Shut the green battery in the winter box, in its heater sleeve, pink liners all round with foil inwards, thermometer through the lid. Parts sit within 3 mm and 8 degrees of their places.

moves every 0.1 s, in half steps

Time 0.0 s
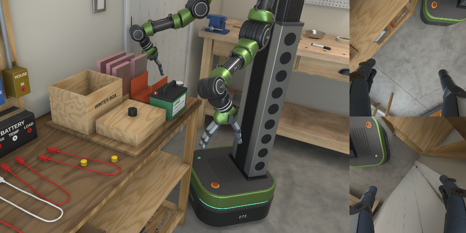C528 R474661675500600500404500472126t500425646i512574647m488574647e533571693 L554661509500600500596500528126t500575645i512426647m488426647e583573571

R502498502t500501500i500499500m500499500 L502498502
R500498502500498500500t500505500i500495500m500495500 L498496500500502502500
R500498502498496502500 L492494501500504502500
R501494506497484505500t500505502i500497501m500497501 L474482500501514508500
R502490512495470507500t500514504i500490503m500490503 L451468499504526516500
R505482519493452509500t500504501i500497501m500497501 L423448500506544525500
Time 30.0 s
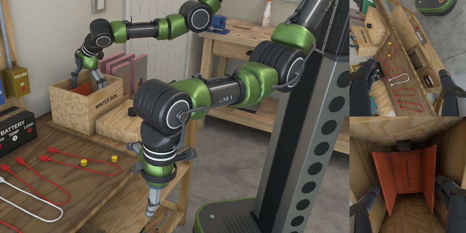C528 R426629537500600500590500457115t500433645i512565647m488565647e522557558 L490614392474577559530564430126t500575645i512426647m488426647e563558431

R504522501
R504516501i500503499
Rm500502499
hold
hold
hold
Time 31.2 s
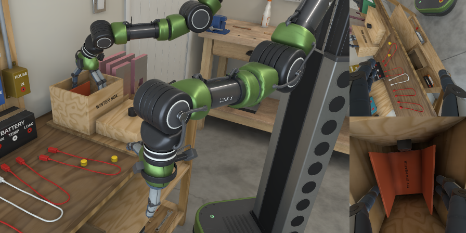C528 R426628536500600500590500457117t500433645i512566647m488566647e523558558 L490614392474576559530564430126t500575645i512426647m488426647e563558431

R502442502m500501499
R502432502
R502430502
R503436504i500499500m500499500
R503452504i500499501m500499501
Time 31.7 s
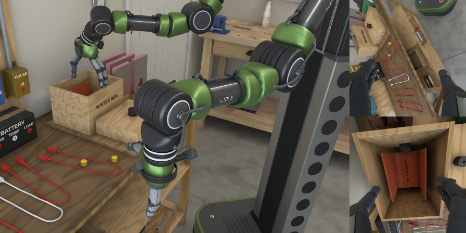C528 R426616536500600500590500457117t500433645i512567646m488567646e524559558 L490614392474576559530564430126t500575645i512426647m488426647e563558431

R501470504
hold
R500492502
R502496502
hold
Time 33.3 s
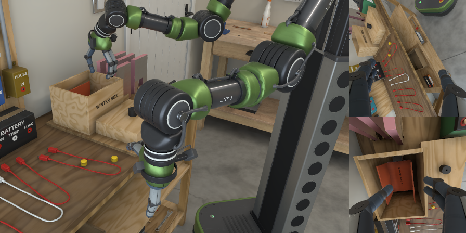C528 R439611540499600500589501455060t500462646i512539647m488539647e536567562 L490614392474576559530564430126t500575645i512426647m488426647e563558431

R579500528500502500500t500512500i500488500m500488500
R579500528t500511500i500488500m500488500
R579500528500504500500t500505500i500494500m500494500
R579502528t500504500i500494500m500494500
R579504526t500503499i500498499m500498499
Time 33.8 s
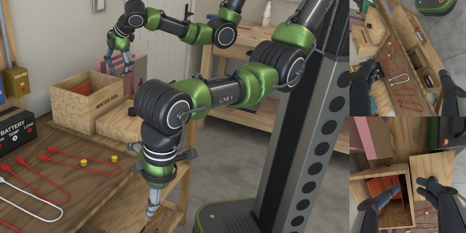C528 R454611546499600500589501454033t500475646i512525647m488525647e550574567 L490614392474576559530564430126t500575645i512426647m488426647e563558431

R579506526t500506499i500495499m500495499
R579508526t500501500i500498500m500498500
R579510526t500503499i500497499m500497499
R579512526t500498500i500500501m500500501
R579512526
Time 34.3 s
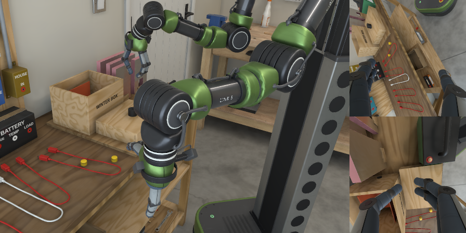C528 R470613551499600500588501453025t500479645i512521646m488521646e565578573 L490614392474576559530564430126t500575645i512426647m488426647e563558431

R579510526500498498500t500497501
R579508526
R579508526
R581508526500498500500
R581506526500498500500
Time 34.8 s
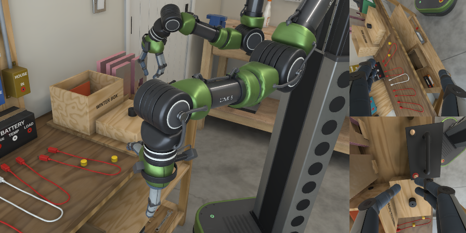C528 R485615555500600500589500454028t500477645i512522647m488522647e580579579 L490614392474576559530564430126t500575645i512426647m488426647e563558431

R579504528
R577502527500498500500
R568502524
R558500522500498498500
R541500516500498498500
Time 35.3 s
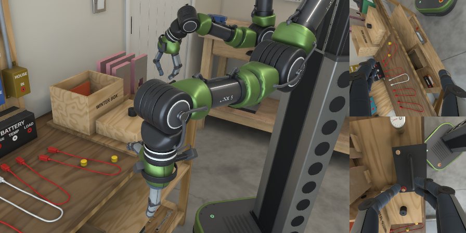C528 R500616560499600500589501455028t500477645i512522647m488522647e594577585 L491614392474576559530564430126t500575645i512426647m488426647e563558431

R526500510
hold
R507500503
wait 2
R502500502
R502504502
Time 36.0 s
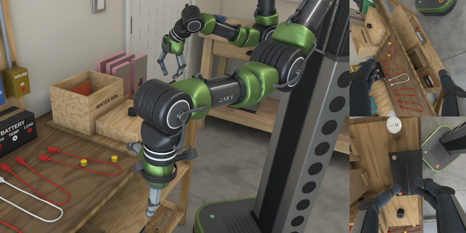C528 R503616561500600500590500456028t500477645i512522647m488522647e597577586 L490614392474576559530564430126t500575645i512426647m488426647e563558431

R502514502
R503526504
R503538504
R501544504
R500544502
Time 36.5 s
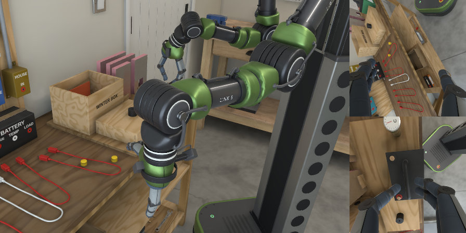C528 R503622561500600500590500456028t500477645i512522647m488522647e598576586 L490614392474576559530564430126t500575645i512426647m488426647e563558431

R500540502
R502530502
R502518502
hold
hold
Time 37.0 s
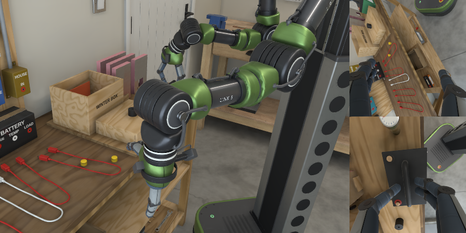C528 R503627561500600500590500456028t500477645i512522647m488522647e599576587 L490614392474576559530564430126t500575645i512426647m488426647e563558431

hold
Rt500504500i500495499m500494499
Rt500505500i500494499
Rt500505500i500494500m500494500
Rt500505500i500495500m500495500
Rt500505500i500495500m500495500
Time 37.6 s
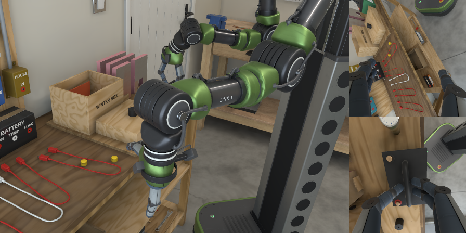C528 R503627561500600500590500456015t500483646i512515647m488515647e599576587 L490614392474576559530564430126t500575645i512426647m488426647e563558431

Rt500505500i500495500m500495500
Rt500505500i500495500m500495500
Rt500500499i500495500m500495500
Rt500502499i500499499m500499499
Rt500513495i500491496m500491496
Rt500524488i500483491m500483491
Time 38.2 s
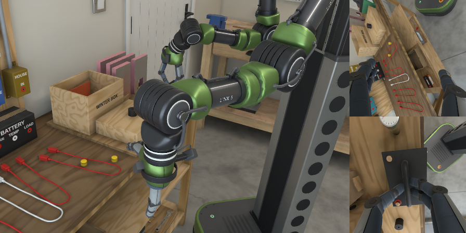C528 R503627561500600500590500456006t500487645i512510646m488510646e599576587 L490614392474576559530564430126t500575645i512426647m488426647e563558431

Rt500530482i500477488m500477488
Rm500477488
R502492502
R502484502t500527484
R502470502
R502454502
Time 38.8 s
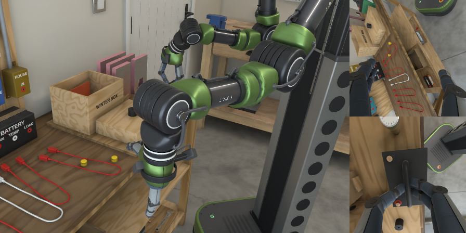C528 R503627562501600500590499456005t500489644i512510646m488510646e599576587 L490614392475577559530564430126t500575645i512426647m488426647e563558431

R503440504502500500500
R503432506502502498500
R495408505504502497500
R484392502502504498500
R469378495
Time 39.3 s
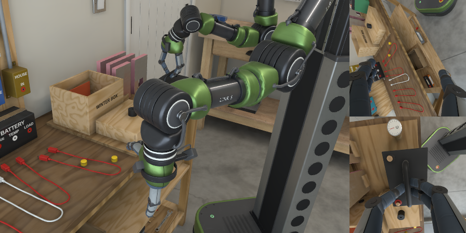C528 R502614562502600502589499455005t500489644i512510646m488510646e595577585 L490614393474577559530564430126t500575645i512426647m488426647e563558431

R455376487498502502500
R440380479
R427388473497502505500
R416400466
R405412460
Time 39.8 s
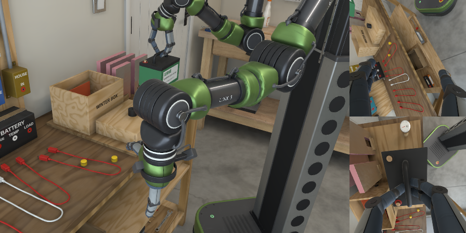C528 R490592558500600500589500454005t500489644i512510646m488510646e576579577 L490614392474577559530564430126t500575645i512426647m488426647e563558431

R396426457498502500500
R392438454
R388452452500500498500
R385460451500498498500
R381468451
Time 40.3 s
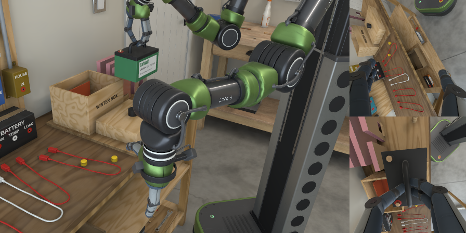C528 R468582549502600500588498453005t500489644i512510646m488510646e550574567 L490614392475577559530564430126t500575645i512426647m488426647e563558431

R382474453498496502500
R378482458498496502500
R377490462t500526485i500476487m500476487
R378498468500496502500
R381506474
